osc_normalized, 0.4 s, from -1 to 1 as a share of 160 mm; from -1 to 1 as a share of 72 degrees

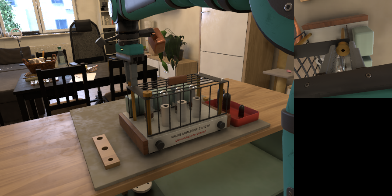R 642 -267 215, 0 0 -100, 96 -29 1, 26. Camera 146 177 399, 65 -67 -35, -73 -68 -6

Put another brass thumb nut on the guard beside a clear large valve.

[0.002, -0.003, -0.001, -0.001, 0.001, -0.652, 1.00]
